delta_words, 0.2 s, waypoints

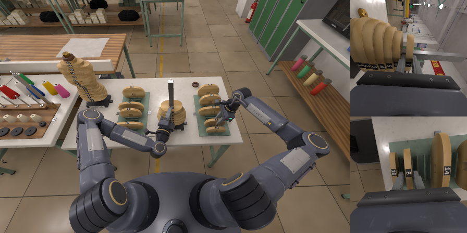R 261 707 452, -26 97 -1, -3 0 100, 27. L -29 602 443, 22 0 97, 0 -100 -1, 16. Base. Camera 788, 0 83 56, 100 0 0

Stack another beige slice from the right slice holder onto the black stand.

R tipaway 0 close 27 L right 0 tipaway 0 open 15 B500500500
